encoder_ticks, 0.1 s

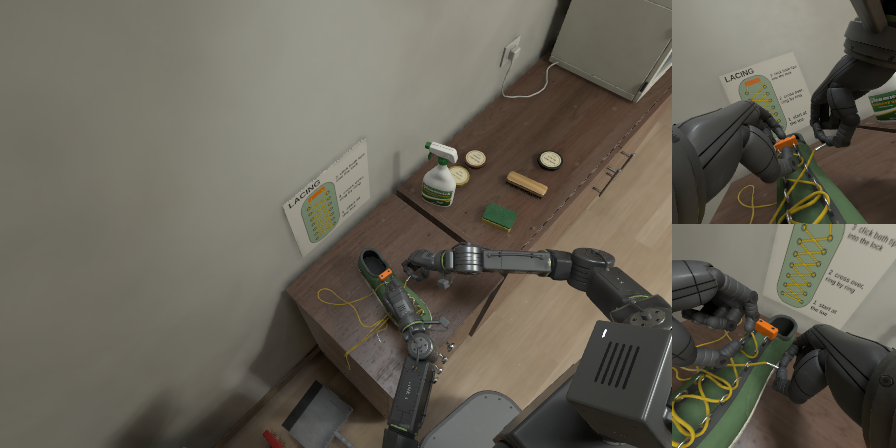R joints 37 34 -55 101 31 -48 53, 550 -52 99, 6 40 -91, 98 17 14, 0, tips 15 31 91, 16 43 92, 6 37 57, -8 35 51, -18 34 46. L joints 19 23 -55 105 -42 -42 91, 539 1 125, 63 -39 -67, -74 -6 -66, 5, tips 14 -27 90, 15 -52 92, 5 -37 62, -8 -34 55, -18 -33 50. Torso joints 779. Base. Camera 193 322 1295, 46 -22 -86, -59 -80 -10
2465,2434,1421,3193,2396,1497,2655,0,15,31,91,16,43,92,6,37,57,-8,35,51,-18,34,46,2265,2314,1427,3240,1567,1569,3088,5,14,-27,90,15,-52,92,5,-37,62,-8,-34,55,-18,-33,50,779,0,0,2048

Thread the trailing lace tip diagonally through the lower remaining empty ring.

2419,2416,1458,3247,2252,1413,2772,0,15,33,90,16,41,91,6,37,57,-8,34,50,-18,34,46,2275,2333,1448,3211,1613,1675,3149,5,14,-27,90,15,-52,92,5,-37,62,-8,-34,55,-18,-33,50,779,0,0,2048
